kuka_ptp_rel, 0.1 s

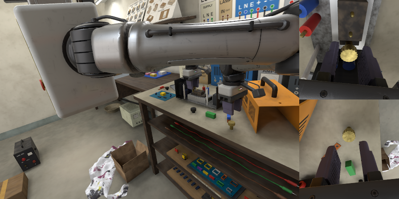R joints 84 59 -102 114 80 -75 -29, 456 -296 90, 0 0 -100, -100 8 0, 32. L joints 63 10 -65 73 59 -99 141, 588 19 88, 0 0 -100, -100 7 0, 32. Torso joints 324. Base. Camera -65 -604 395, 46 81 -37, 83 -54 -16

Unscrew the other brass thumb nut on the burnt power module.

L: PTP_REL {A1 1.16, A2 0.48, A3 -2.14, A4 -0.03, A5 1.85, A6 1.31, A7 -10.14}
